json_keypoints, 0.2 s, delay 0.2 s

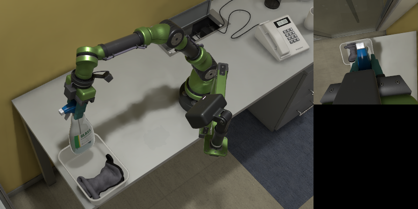R 414 366 328, 21 22 -95, 73 -68 0, 31. Camera 119 1077 1404, 3 -59 -81, -99 -13 6
{"arm": {"points": [389.0, 339.3, 441.8, 395.1, 383.6, 327.6, 432.3, 348.8, 327.4]}}

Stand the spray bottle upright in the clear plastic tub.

{"arm": {"points": [384.9, 360.8, 370.2, 402.9, 395.0, 256.2, 417.5, 381.4, 256.2]}}
